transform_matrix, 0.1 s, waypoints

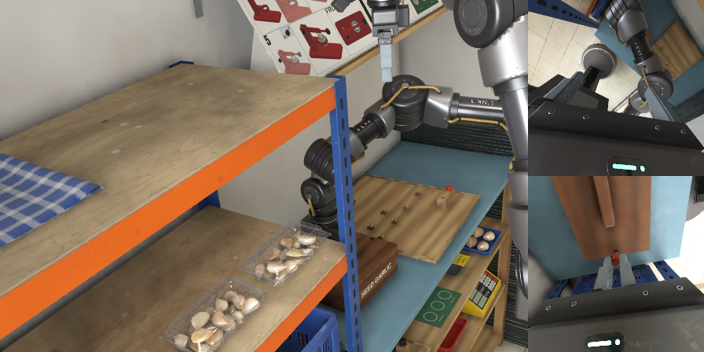R 568 2 980, 0 0 -100, -99 12 0, 13. L 426 -43 1463, 0 0 -100, 34 -94 0, 110. Base. Camera 53 1015 1811, 49 -75 -45, -86 -49 -12
right matrix: -0.122 -0.992 -0.001 0.568 -0.992 0.122 0.001 0.002 -0.001 0.002 -1.000 0.980; gripper: 0.013
left matrix: 0.940 0.341 0.001 0.426 0.341 -0.940 0.000 -0.043 0.001 0.000 -1.000 1.463; gripper: 0.110
base: 0.000 0.000 0.000

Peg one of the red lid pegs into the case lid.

right matrix: -0.124 -0.992 -0.003 0.568 -0.992 0.124 0.001 0.003 0.000 0.003 -1.000 0.964; gripper: 0.000
left matrix: 0.940 0.340 0.003 0.426 0.340 -0.940 0.001 -0.042 0.003 0.000 -1.000 1.463
